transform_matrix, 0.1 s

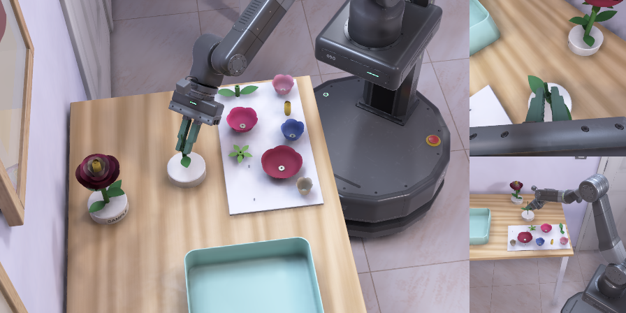R 751 -144 97, 68 4 -73, 7 -100 1, 10. Camera 1585 596 1477, -50 -36 -79, -54 84 -4
matrix: 0.725 0.071 0.685 0.751 0.056 -0.997 0.043 -0.144 0.686 0.007 -0.728 0.097; gripper: 0.010

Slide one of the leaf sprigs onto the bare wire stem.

matrix: 0.727 0.072 0.683 0.751 0.057 -0.997 0.045 -0.144 0.684 0.006 -0.729 0.071; gripper: 0.008
